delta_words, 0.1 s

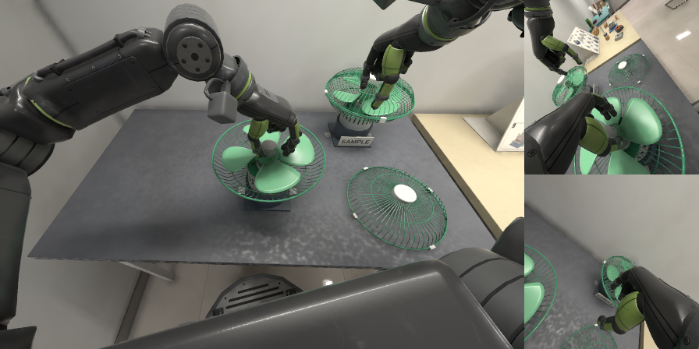R 223 209 369, 0 100 1, 0 -1 100, 37, tips 15 11 124, 15 83 126, 6 44 74, -10 40 66, -22 39 59. L 22 284 276, 0 100 0, -97 0 -23, 38, tips 15 -21 124, 24 -73 125, 6 -75 125, -10 -40 66, -22 -40 59. Base. Camera 480, 0 80 60, 100 0 0

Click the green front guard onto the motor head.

R right 1 down 1 away 1 tipaway 0 close 1t500500500m500500500r500500499l500500500 L right 6 away 33 tipaway 0 close 1t500500500i500500500m500502500r500500500l500500500 B500500500
